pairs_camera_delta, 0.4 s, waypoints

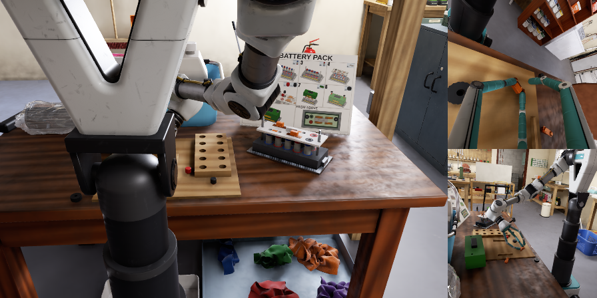R -276 83 1027, -56 79 -26, -83 -54 16, 31, tips 0 -22 199, 19 11 199, -19 11 199. Base. Camera 596, 0 -88 -47

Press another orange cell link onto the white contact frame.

position x=-1 y=+5 z=+1 rotation rx=+0.0 ry=+0.1 rz=+0.0 grip=+4 thumb thumb_x=+0 thumb_y=-2 thumb_z=+1 index index_x=+2 index_y=+1 index_z=+1 middle middle_x=-2 middle_y=+1 middle_z=+0
